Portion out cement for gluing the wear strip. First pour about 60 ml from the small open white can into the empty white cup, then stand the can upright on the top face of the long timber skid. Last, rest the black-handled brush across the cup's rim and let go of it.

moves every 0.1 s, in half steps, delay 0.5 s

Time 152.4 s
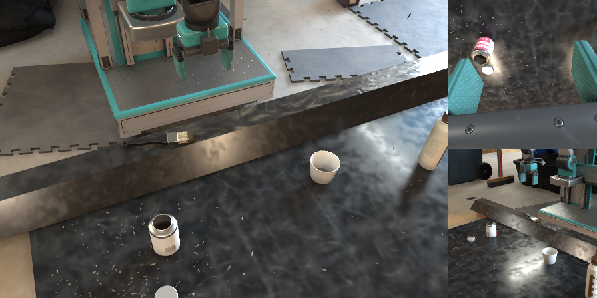C546 R488631438500600500592500539094e460530492

hold
R498502499
R498502499500504500500
R497500497498512499500
R495500495499524498500
R491502489495538496500
R488502482491554495500
R484502475488566491500
R480506466485576486500
R476514460482580481500
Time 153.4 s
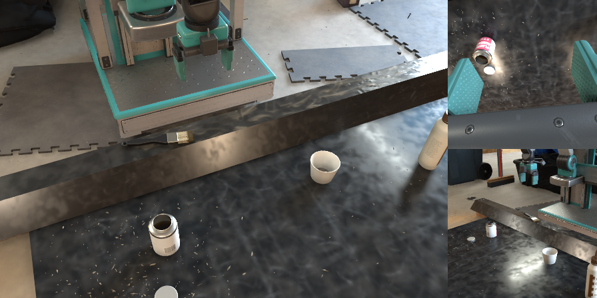C546 R488631438500600499594500534094e460530492

R472524457480582476500
R471534453477582471500
R471544453478580467500
R472552451478580461500
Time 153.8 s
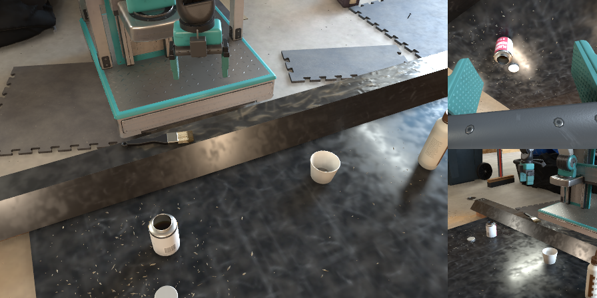C546 R485631433504600492600496493094e458530492

R471556453481576457500
R471562453482576453500
R471566453483574450500
R472564451484568444500
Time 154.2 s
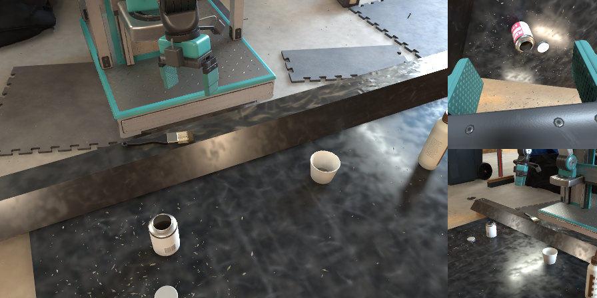C546 R480636424512595473576474440094e456532487

R471564453485564442500
R471564453486564438500
R471566453487560432500
R471564455488556430500
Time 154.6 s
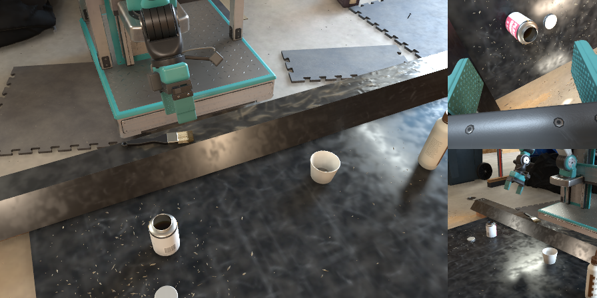C546 R474648413519585451521448417094e454539473

R470566457490552429500
R475562462492544431500
R480560468495538434500
R483556472497530443500
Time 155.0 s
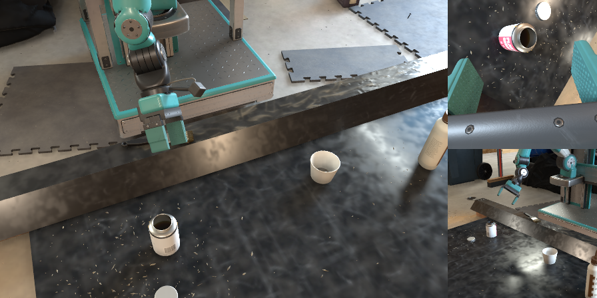C546 R469661403525570433459445428094e447555454

R487544480497520458500
R491534487497512474500
R495526495495506486500
R499516498498502493500
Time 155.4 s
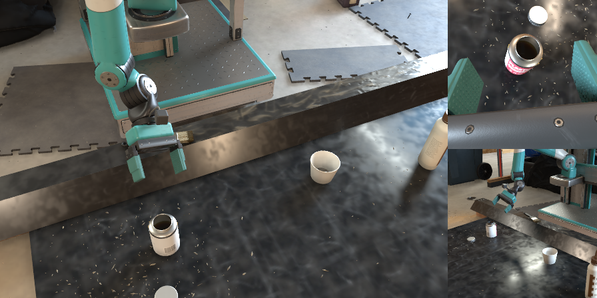C546 R463674394529551419415475454094e435579441

R498510499
hold
hold
hold
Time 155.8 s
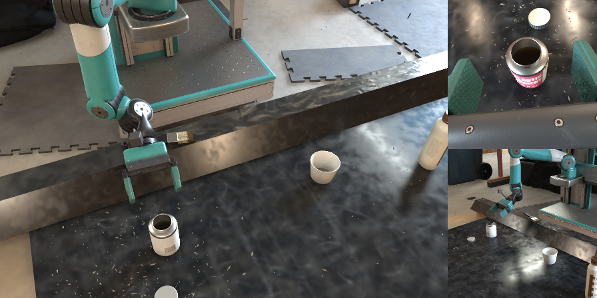C546 R461683390530542414406499467094e429594437

hold
hold
R499504502
hold
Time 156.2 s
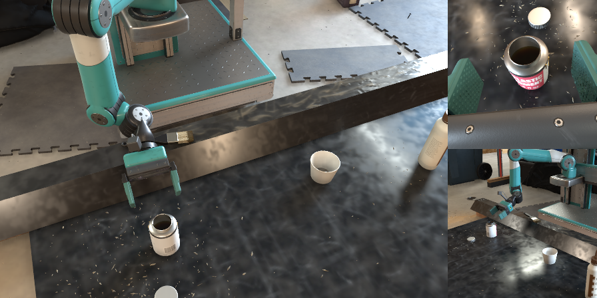C546 R461684390530541414406500467094e429595437

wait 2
R500504500
R501508498
R504518493
R506530485
R508546477
R511556474
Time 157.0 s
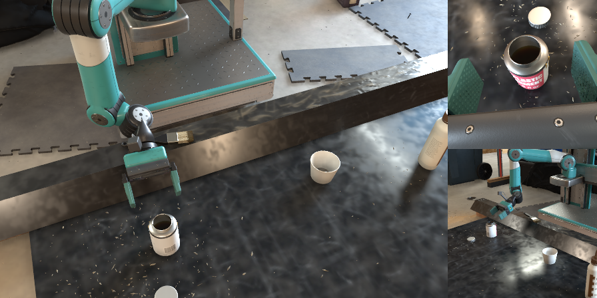C546 R461685390530541414406500467094e429596437

R512564470
R510562470
R507556475
R505544481
